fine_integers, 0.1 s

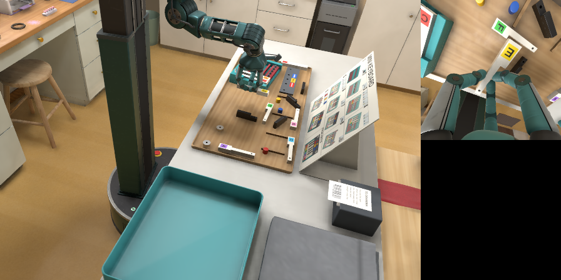R 351 -14 875, 0 1 -100, -18 -98 -1, 10, tips 0 -18 153, 9 5 150, -9 5 150. Base. Camera 353 -1153 1575, -8 75 -65, 98 17 7
35074,-1357,87525,-31165,2888,-52,972,0,-1812,15265,933,538,14959,-916,529,14961,0,0,0

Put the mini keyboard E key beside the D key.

35517,4827,87542,-30935,3257,-36,0,0,82,14316,333,-562,14359,-416,-471,14460,7,0,3
